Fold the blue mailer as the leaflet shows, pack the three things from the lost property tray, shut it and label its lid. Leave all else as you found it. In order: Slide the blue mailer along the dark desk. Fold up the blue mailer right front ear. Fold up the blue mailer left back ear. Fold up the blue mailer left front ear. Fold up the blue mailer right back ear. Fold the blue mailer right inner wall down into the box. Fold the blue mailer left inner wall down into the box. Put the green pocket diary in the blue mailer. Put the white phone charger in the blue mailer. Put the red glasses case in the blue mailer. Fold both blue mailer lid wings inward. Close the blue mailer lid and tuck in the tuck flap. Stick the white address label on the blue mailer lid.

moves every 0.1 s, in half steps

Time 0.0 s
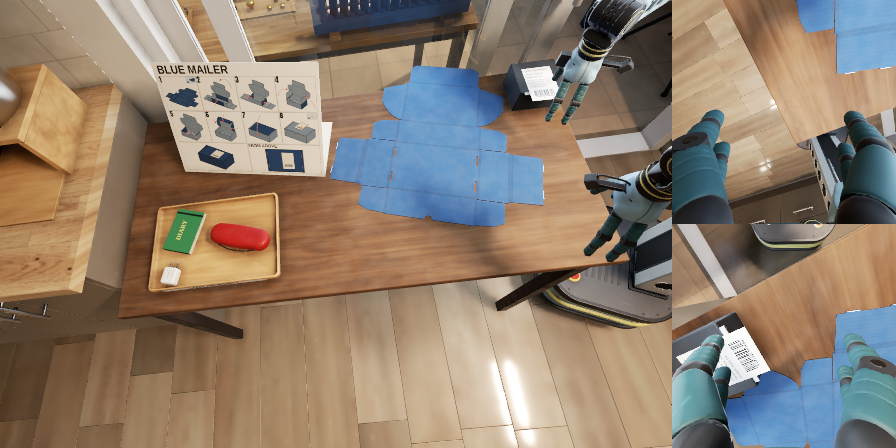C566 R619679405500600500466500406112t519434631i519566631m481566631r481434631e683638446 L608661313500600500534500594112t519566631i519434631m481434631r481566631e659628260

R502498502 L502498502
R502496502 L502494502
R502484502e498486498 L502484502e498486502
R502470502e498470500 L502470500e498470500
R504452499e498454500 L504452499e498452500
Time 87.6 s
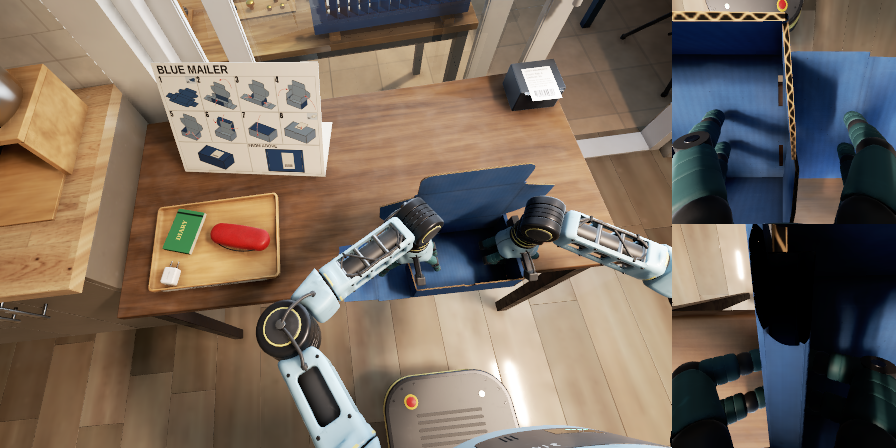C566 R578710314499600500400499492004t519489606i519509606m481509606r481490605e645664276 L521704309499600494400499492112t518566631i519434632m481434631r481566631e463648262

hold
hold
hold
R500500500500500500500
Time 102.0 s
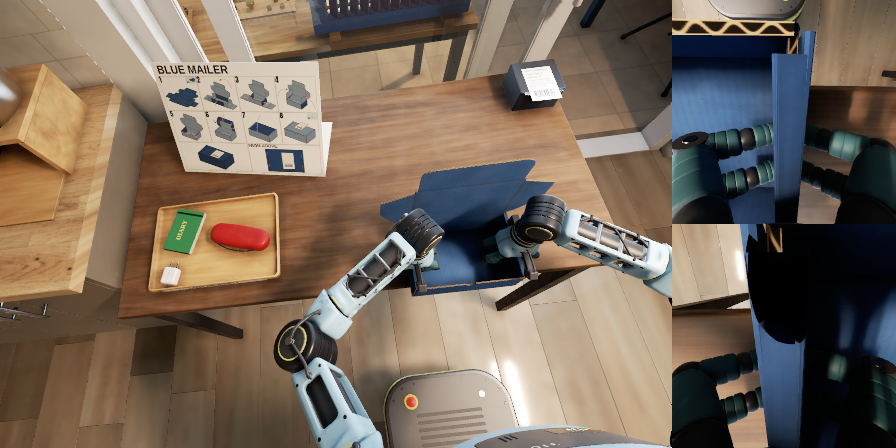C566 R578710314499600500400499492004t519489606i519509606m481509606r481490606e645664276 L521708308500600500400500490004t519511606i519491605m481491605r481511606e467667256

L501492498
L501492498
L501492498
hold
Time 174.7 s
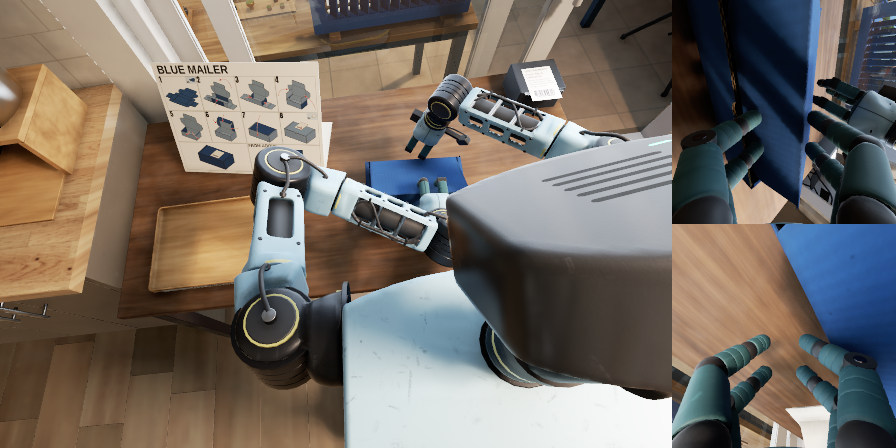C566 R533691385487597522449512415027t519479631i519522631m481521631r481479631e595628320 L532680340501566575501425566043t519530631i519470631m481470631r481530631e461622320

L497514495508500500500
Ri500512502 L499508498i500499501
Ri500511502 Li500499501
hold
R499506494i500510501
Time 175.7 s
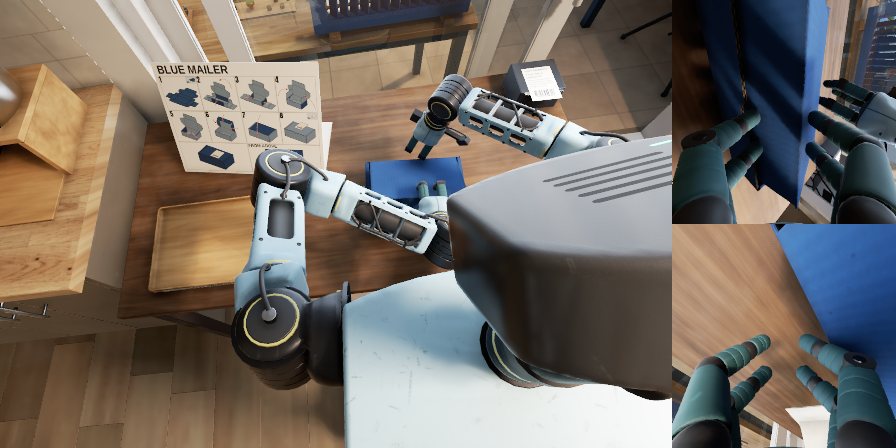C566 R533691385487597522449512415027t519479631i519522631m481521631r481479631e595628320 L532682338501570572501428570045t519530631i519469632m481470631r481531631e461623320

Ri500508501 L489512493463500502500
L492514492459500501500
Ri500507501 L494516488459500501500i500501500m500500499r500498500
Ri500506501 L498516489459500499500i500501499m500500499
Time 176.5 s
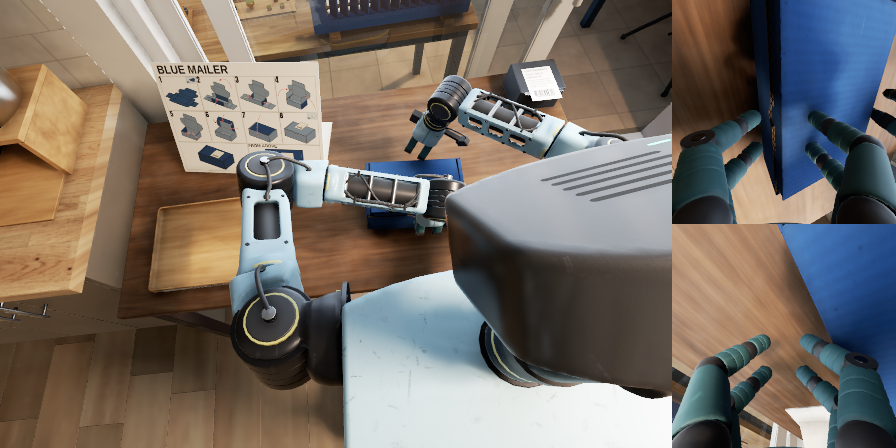C566 R533691385487597522449512415028t519479631i519524632m481521631r481479631e595628320 L531687335501594535502465594044t519531631i519470631m481470631r481531631e455623319

Ri500503501 L499516496478500499500
Ri500502501 L501514496484500500500t500498500
Ri500501501 L500512498487500501500
L500508498492500500500r500498500
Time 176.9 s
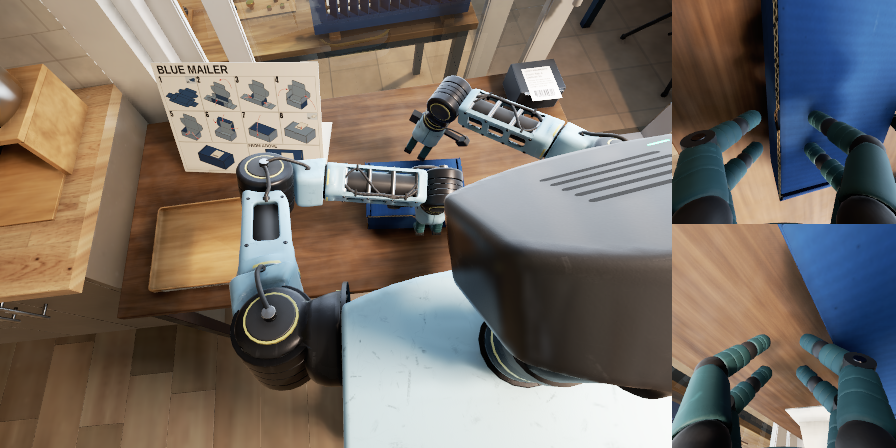C566 R532691385487597522449512415027t519479631i519523632m481521631r481479631e595628320 L531690335500597525502475597045t519531631i519470631m481470631r481530630e455623318

Ri500501500
Ri500501500
Ri500500499
hold
Lt500497500r500499500
Ri500501500 Lr500499501
Ri500500501 Lr500500501
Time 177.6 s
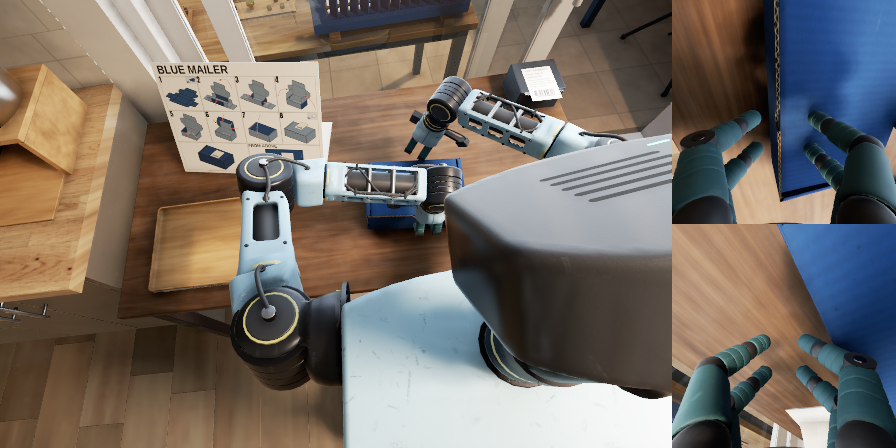C566 R533691385487597522449513415026t519479631i519521631m481521631r481479631e595628320 L531690335501597524502476597044t519530631i519470631m481470631r481529631e455624318

R507478504t500497500i500503501m500502500r500498500 L499486496t500494500i500505500m500505500r500496500
R522434513 L498456491r500496500
R542406522505498497500t500498500i500503500r500498500 L496434493500494500500
R569412520512494494500i500500499 L488434499498488500500t500496499i500506499m500506499r500493499
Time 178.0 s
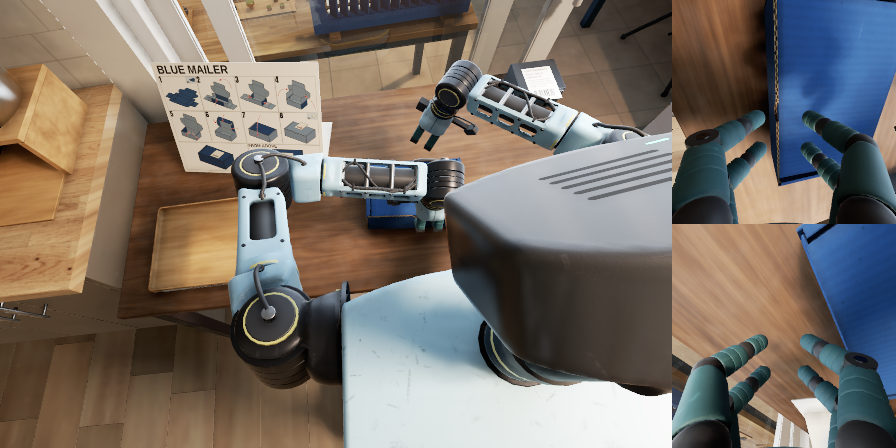C566 R537681387487596524449514415031t519477631i519524632m481523631r481478631e598625321 L530683334501597524500476597034t519525631i519474631m481474631r481526631e454621319

R599438515524488487500 L475450509497476497500t500499500i500501500m500501500r500499500
R632460506537482482500e625480467 L461462520497464495500t500501500
R654474501549476476500 L449468527496452493500
R665482495553472473500 L437472533496440491500e450490484
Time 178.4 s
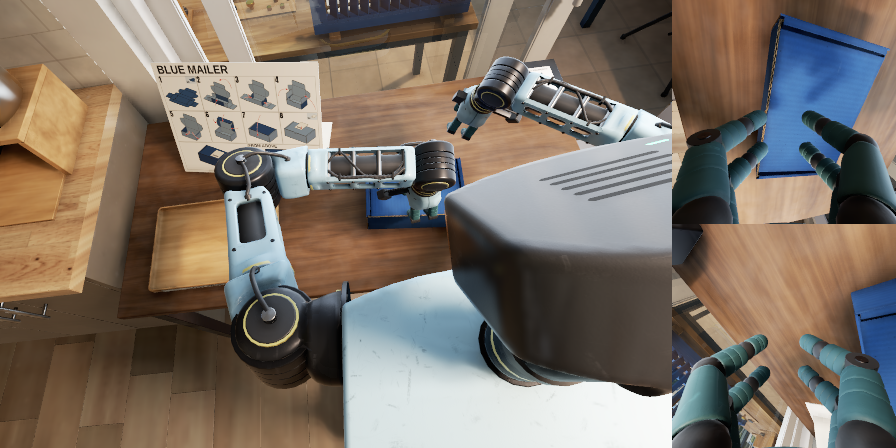C566 R560674389494590544461538416030t519477631i519523631m481523631r481477631e617621316 L523676338499598522478478595033t519525631i519475631m481475631r481524631e449619318

R667490498551472473500 L427474539494430490500e445488481
R661498505547476476500 L418476543493420488500
R659506514540480478500 L413480546493414488500
R659512523535482481500 L409484547493410486500
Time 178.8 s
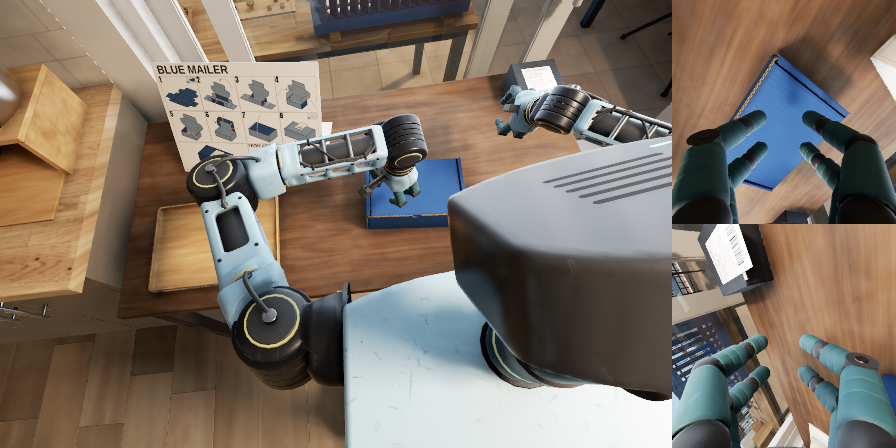C566 R588673392497575566480564426030t519477631i519523631m481523631r481477631e638619301 L510672345497599516436485575034t519525631i519475631m481475631r481525631e439617314

R657518530535482483500 L409486547493410486500
R650522537535482483500 L410486545493412488500
R631534545537482482500 L414486544493416488500
R610554556539482480500 L419488541493424488500
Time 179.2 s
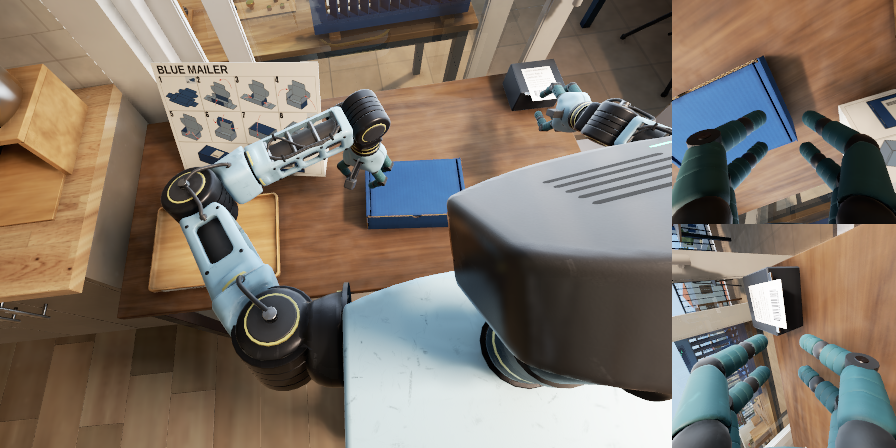C566 R612678399496560580494580440030t519477631i519523631m481523631r481477631e646618291 L495670353498599510406495534034t519525631i519475631m481475631r481525631e431617309

R578562551535484483500 L428488537494434490500
R542546530521488488500 L437488533496444493500
L453490524497458495500
R502506500 L471494512
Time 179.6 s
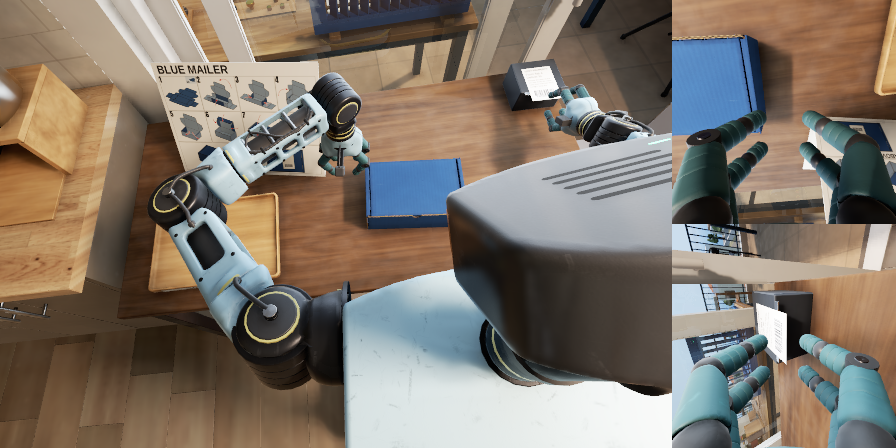C566 R620685405494551586504586450030t519477631i519523631m481523631r481477631e644624290 L485668358500600507400500503034t519525631i519475631m481475631r481525631e426617305

L487498501500490498500
hold
hold
hold
R497504514
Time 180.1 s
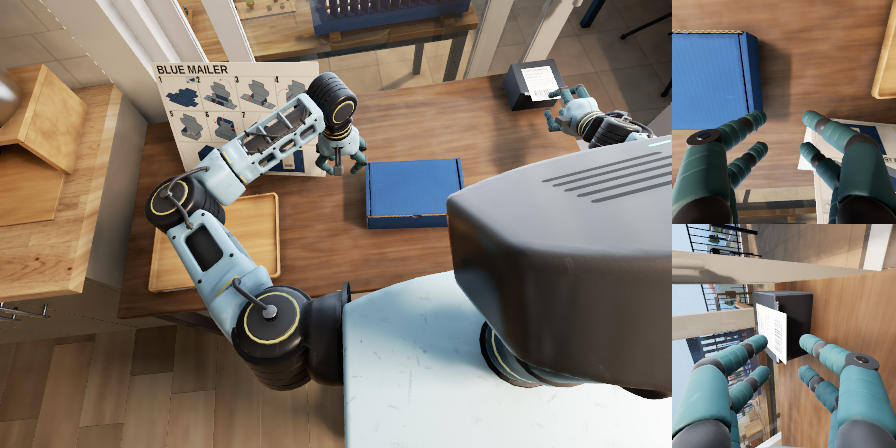C566 R620685405494550586503586450030t519477631i519523631m481523631r481477631e644625291 L484668358500600507400500501034t519525631i519475631m481475631r481525631e426617305

R496512528502502500500
R492518541
R493520546
R494518542500502500500
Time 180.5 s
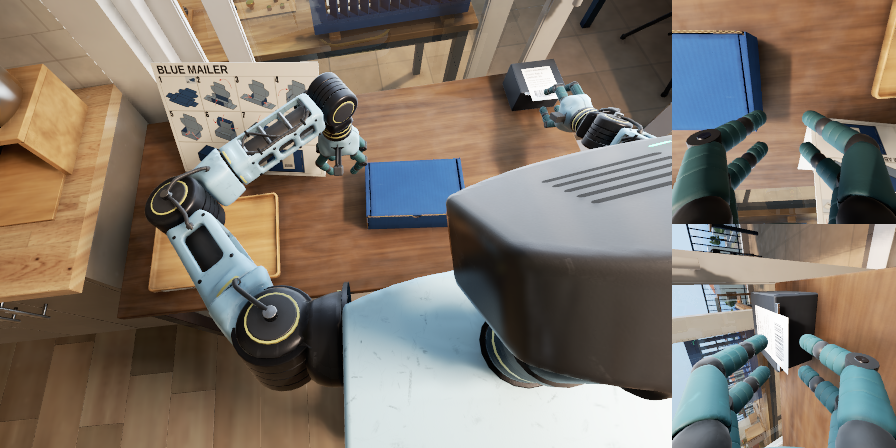C566 R620688411495550587503587450030t519477631i519523631m481523631r481477631e639627296 L484668358500600507400500501034t519525631i519475631m481475631r481525631e426617305

R496516534
R496514526 L499498498
R497508520
R498504510
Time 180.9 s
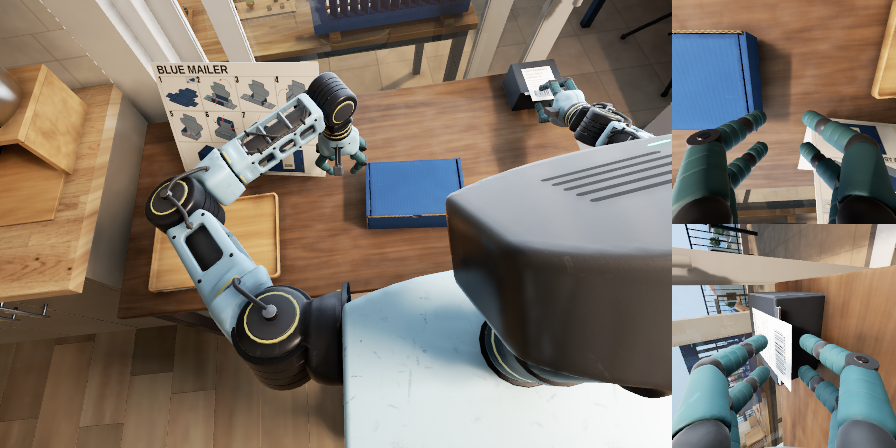C566 R619690417495550587502587450030t519477631i519523631m481523631r481477631e634629301 L484668358500600507400500501034t519525631i519475631m481475631r481525631e426617305

R500502502
hold
hold
hold
Rt500505500i500496500m500495500r500505500
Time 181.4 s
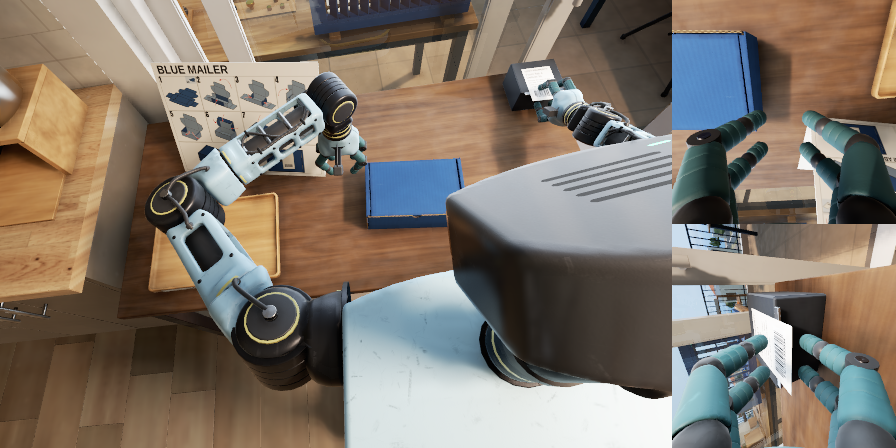C566 R619691417495550587502587450030t519477631i519523631m481523631r481477631e633629301 L484668358500600507400500501034t519525631i519475631m481475631r481525631e426617305

hold
Rt500505500i500496500m500495500r500505500
Rt500505500i500496500m500495500r500505500
Rt500505500i500496500m500495500r500505500
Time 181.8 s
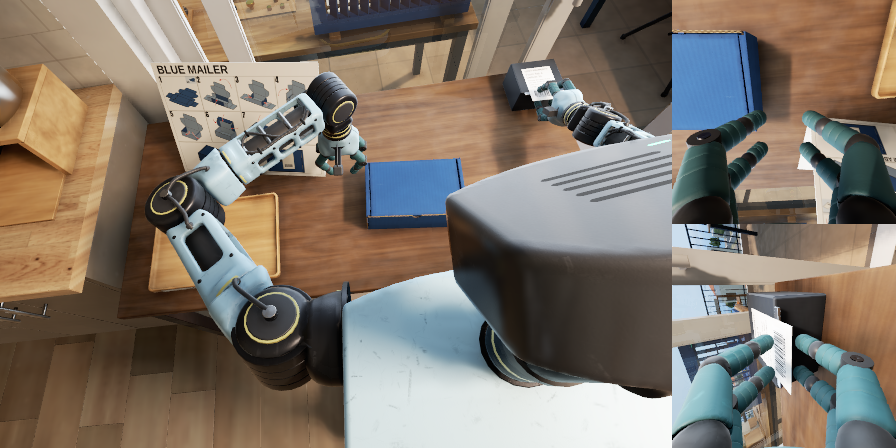C566 R619691417495550587502587450018t519484631i519518631m481517631r481483631e633629302 L484668359500600507400500501034t519525631i519475631m481475631r481525631e426617305

Rt500505500i500496500m500495500r500505500
Rt500505500i500496500m500495500r500505500
Rt500505500i500496500m500495500r500505500
Rt500505500i500496500m500495500r500505500
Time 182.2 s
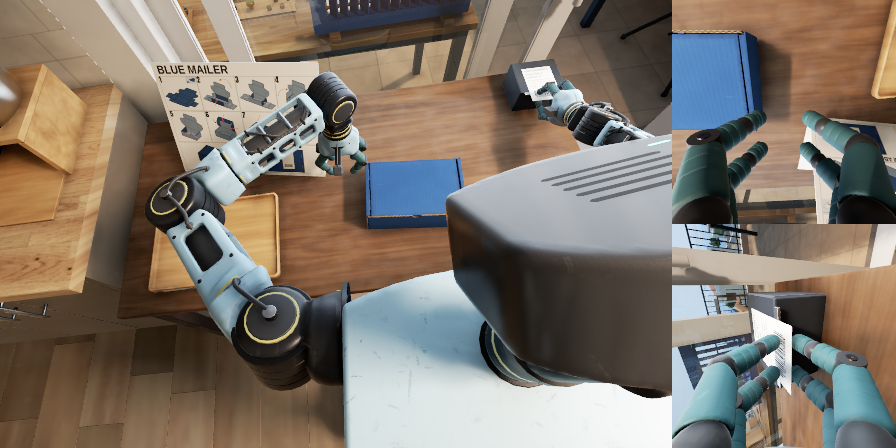C566 R619691417495550587502587450008t519490631i519514631m481511631r481489631e633629301 L484668359500600507400500501034t519525631i519475631m481475631r481525631e426617305

Rt500505500i500496500m500495500r500505500
Rt500505500i500496500m500495500r500505500
Rt500501500i500496500m500495500r500505500
Rt500502499i500500501m500498499r500502499
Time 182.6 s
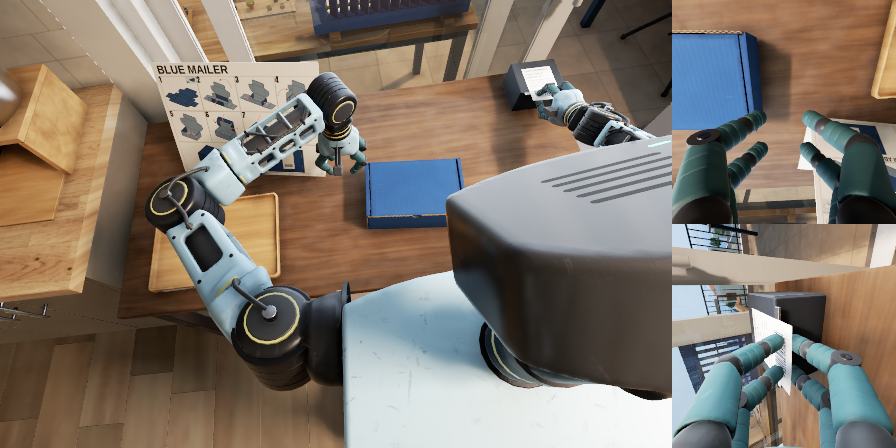C566 R619691417495550587503587450002t519492632i519510631m481509632r481492632e633629301 L484668358500600507400500501034t519525631i519475631m481475631r481525631e426617305

Rt500505497i500495498m500491496r500507496
Rt500510495i500489494m500486492r500513493
Rt500511495i500485493m500482491r500516492
Ri500487494m500484492
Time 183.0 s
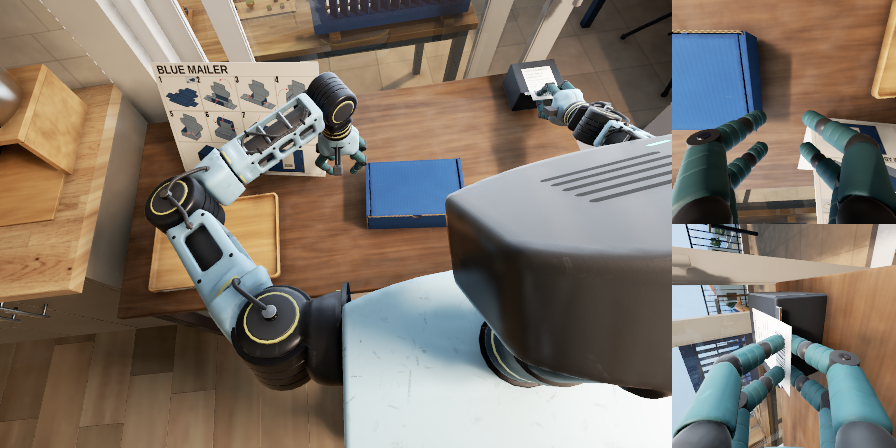C566 R619691417495550587503587450000t519494630i519507630m481507631r481494630e633629302 L484668358500600507400500501034t519525631i519475631m481475631r481525631e426617305

Ri500489495
hold
hold
R499484498
R499466498
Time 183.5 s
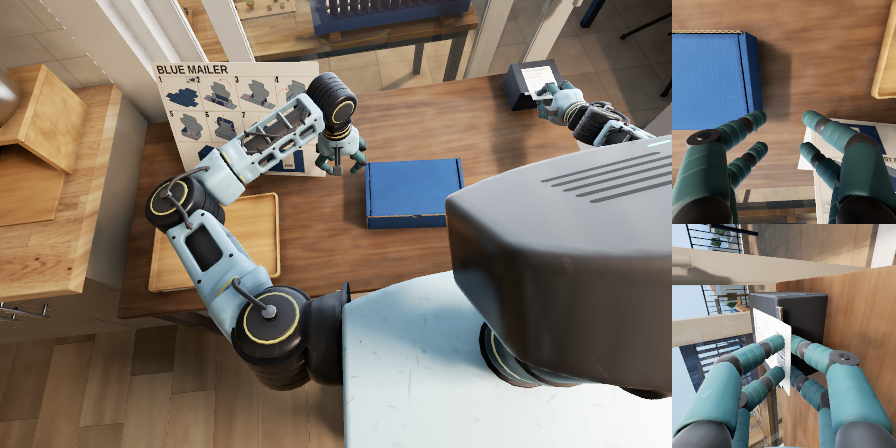C566 R619690417495550587503587450000t519494630i519507630m481506631r481494630e633629302 L484668359500600507400500501034t519525631i519475631m481475631r481525631e426617305

R500450500
R500444500
R499440504
R498442508
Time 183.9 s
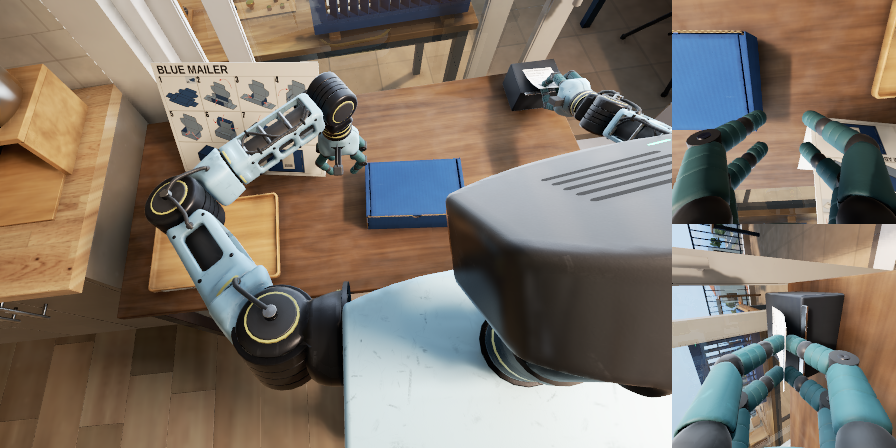C566 R619682418495550587502587450000t519495630i519507630m481505630r481494630e636623302 L484668358500600507400500501034t519525631i519475631m481475631r481525631e426617305

R496446509
R493452504
R480460489
R462468471500500500500
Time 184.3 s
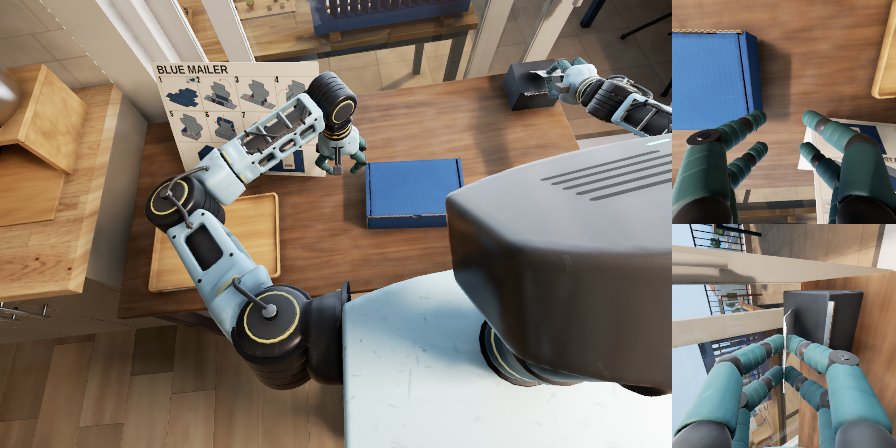C566 R618673419495550587502587450000t519495630i519507630m481505630r481494630e638617302 L484668359500600507400500501034t519525631i519475631m481475631r481525631e426617305

R439476445
R419480426500502500500
R400482409
R386484398500502500500
